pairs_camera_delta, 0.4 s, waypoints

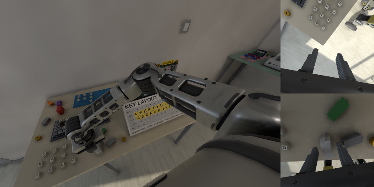R -213 262 460, 0 71 70, 84 -38 39, 44. L -454 215 207, 0 71 71, 71 50 -50, 44. Base. Head -25 45. Camera 558, 0 -71 -71

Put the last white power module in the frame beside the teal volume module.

R: position x=+1 y=+1 z=+1 rotation rx=+0.6 ry=+0.5 rz=+0.2 grip=-40 | L: position x=+0 y=+0 z=+0 rotation rx=+0.0 ry=+0.4 rz=+0.4 | base forward=+0 left=+0 turn_left=+0.0 | head pan=+0.1 tilt=+0.0
